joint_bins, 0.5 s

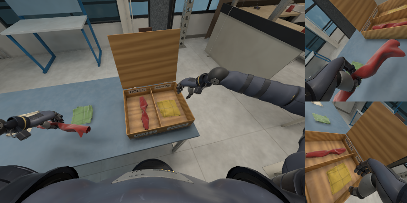R joints 77 60 -88 112 73 -48 13, 516 -184 243, 0 0 -100, 72 69 0, 44, tips 15 17 124, 21 76 126, 4 76 125, -12 77 121, -28 79 109. L joints -38 48 45 111 79 -67 -32, 344 506 188, 0 0 -100, -94 33 0, 1, tips 16 -36 124, 21 -52 126, 4 -53 125, -13 -47 121, -27 -49 110. Torso joints 835. Base. Head 0 54. Camera 123 0 716, 58 0 -81, 0 -100 0

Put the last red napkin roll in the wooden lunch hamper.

128 128 128 128 128 128 128 116 128 128 128 128 128 128 128 128 128 128 128 128 128 128 128 150 155 95 138 144 124 122 0 128 128 128 128 128 128 128 128 128 128 128 128 128 128 128 128 128 128 128 128 128
